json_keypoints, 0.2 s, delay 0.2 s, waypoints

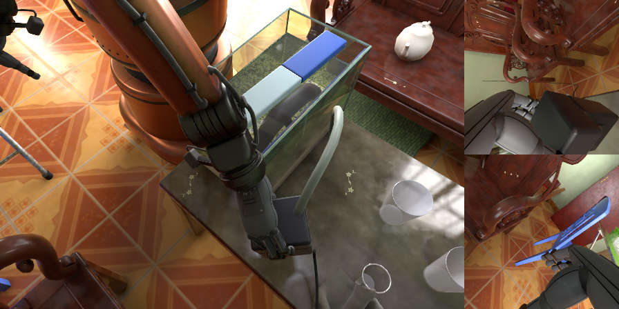R 423 75 294, 0 0 -100, 100 0 0, 81, tips 13 -10 103, 18 89 104, 3 90 105, -11 90 102. L 282 627 241, -39 29 -88, -70 -71 7, 80, tips 11 9 104, 18 -87 105, 5 -80 106, -10 -81 102. Camera 424 693 721, -35 -37 -86, -67 74 -4
{"right": {"points": [423.2, 74.5, 413.7, 372.9, 74.5, 293.7, 473.5, 74.5, 293.7], "thumb": [12.5, -10.3, 103.3], "index": [17.8, 89.0, 104.3], "middle": [3.3, 89.6, 105.3], "ring": [-10.6, 89.9, 102.2]}, "left": {"points": [328.2, 591.9, 346.0, 246.9, 591.3, 244.7, 316.6, 662.1, 237.3], "thumb": [11.5, 8.8, 103.6], "index": [17.6, -86.5, 105.1], "middle": [4.6, -80.4, 106.0], "ring": [-9.7, -80.6, 102.2]}}

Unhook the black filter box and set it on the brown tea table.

{"right": {"points": [422.7, 74.2, 414.3, 372.4, 74.3, 294.3, 473.0, 74.3, 294.3]}, "left": {"points": [309.8, 625.9, 263.4, 241.9, 625.3, 155.7, 292.7, 693.5, 156.9], "thumb": [10.4, -26.2, 105.6], "index": [18.6, -66.5, 108.1], "middle": [2.6, -71.3, 105.0], "ring": [-10.7, -75.5, 103.2]}}
